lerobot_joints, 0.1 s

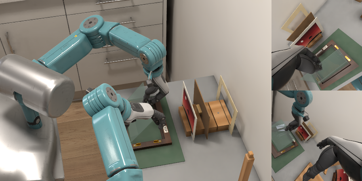R joints 145 34 -74 118 -83 97 -104, 446 -86 266, 0 0 -100, 98 19 0, 96, tips 15 -12 123, 21 106 124, 4 106 125. L joints 124 31 -86 92 99 -103 61, 522 137 125, -56 7 -83, -83 -2 56, 0, tips 16 -41 125, 23 -52 126, 5 -54 125. Torso joints 120. Base. Camera 306 -767 1176, 13 67 -73, 97 -24 -4
{"right_j1.pos": 144.6, "right_j2.pos": 34.1, "right_j3.pos": -74.4, "right_j4.pos": 118.0, "right_j5.pos": -82.5, "right_j6.pos": 97.1, "right_j7.pos": -104.0, "right_grip.pos": 100, "right_thumb_x.pos": 15.0, "right_thumb_y.pos": -12.0, "right_thumb_z.pos": 123.1, "right_index_x.pos": 21.2, "right_index_y.pos": 105.6, "right_index_z.pos": 124.3, "right_middle_x.pos": 4.0, "right_middle_y.pos": 106.3, "right_middle_z.pos": 125.3, "left_j1.pos": 124.0, "left_j2.pos": 30.5, "left_j3.pos": -86.2, "left_j4.pos": 92.5, "left_j5.pos": 99.4, "left_j6.pos": -102.8, "left_j7.pos": 61.2, "left_grip.pos": 0, "left_thumb_x.pos": 15.8, "left_thumb_y.pos": -41.2, "left_thumb_z.pos": 124.6, "left_index_x.pos": 22.6, "left_index_y.pos": -52.1, "left_index_z.pos": 125.6, "left_middle_x.pos": 4.8, "left_middle_y.pos": -53.7, "left_middle_z.pos": 124.8, "t1.pos": 120.1, "forward.pos": 0.0, "left.pos": 0.0, "turn_left.pos": 0.0}

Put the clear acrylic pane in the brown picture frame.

{"right_j1.pos": 144.6, "right_j2.pos": 34.1, "right_j3.pos": -74.4, "right_j4.pos": 118.0, "right_j5.pos": -82.5, "right_j6.pos": 97.1, "right_j7.pos": -104.0, "right_grip.pos": 100, "right_thumb_x.pos": 15.0, "right_thumb_y.pos": -12.0, "right_thumb_z.pos": 123.1, "right_index_x.pos": 21.2, "right_index_y.pos": 105.6, "right_index_z.pos": 124.3, "right_middle_x.pos": 4.0, "right_middle_y.pos": 106.3, "right_middle_z.pos": 125.3, "left_j1.pos": 122.8, "left_j2.pos": 30.1, "left_j3.pos": -86.8, "left_j4.pos": 92.2, "left_j5.pos": 99.1, "left_j6.pos": -102.5, "left_j7.pos": 61.6, "left_grip.pos": 0, "left_thumb_x.pos": 18.4, "left_thumb_y.pos": -60.5, "left_thumb_z.pos": 116.6, "left_index_x.pos": 20.1, "left_index_y.pos": -39.1, "left_index_z.pos": 119.9, "left_middle_x.pos": 4.9, "left_middle_y.pos": -47.1, "left_middle_z.pos": 121.3, "t1.pos": 120.1, "forward.pos": -0.1, "left.pos": -0.2, "turn_left.pos": 0.0}
